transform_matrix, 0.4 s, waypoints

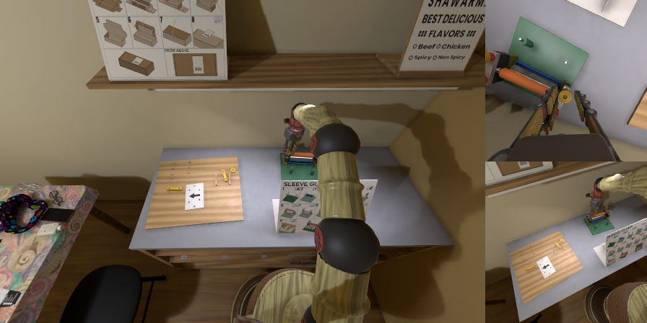R 785 102 139, 0 0 -100, -61 79 0, 36. Base. Camera 55 210 932, 60 14 -79, 22 -98 0
matrix: -0.794 -0.608 0.001 0.785 -0.608 0.794 -0.002 0.102 0.001 -0.002 -1.000 0.139; gripper: 0.036
base: 0.000 0.000 0.000

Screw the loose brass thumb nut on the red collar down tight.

matrix: 0.004 -1.000 0.003 0.785 -1.000 -0.004 0.000 0.102 0.000 -0.003 -1.000 0.139
